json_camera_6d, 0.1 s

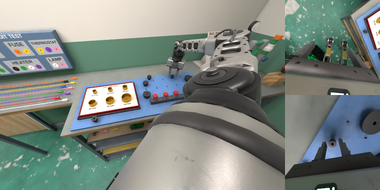R 229 -150 721, 0 70 72, 88 34 -33, 39. L -338 108 114, 0 70 72, 60 -58 56, 110. Base. Head -53 46. Camera 1214, 0 -70 -72
{"right": {"position": [0.229, -0.150, 0.721], "rotation": [0.472, -0.631, 0.615, 0.881, 0.337, -0.331], "gripper": 0.039}, "left": {"position": [-0.338, 0.108, 0.114], "rotation": [-0.803, -0.428, 0.415, 0.596, -0.576, 0.559], "gripper": 0.110}, "base": [0.000, 0.000, 0.000], "head": [-0.931, 0.800]}

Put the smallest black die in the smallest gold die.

{"right": {"position": [0.228, -0.150, 0.721], "rotation": [0.471, -0.631, 0.616, 0.882, 0.336, -0.330], "gripper": 0.000}, "left": {"position": [-0.338, 0.108, 0.114], "rotation": [-0.803, -0.428, 0.415, 0.596, -0.576, 0.559], "gripper": 0.110}, "base": [0.000, 0.000, 0.000], "head": [-0.929, 0.800]}
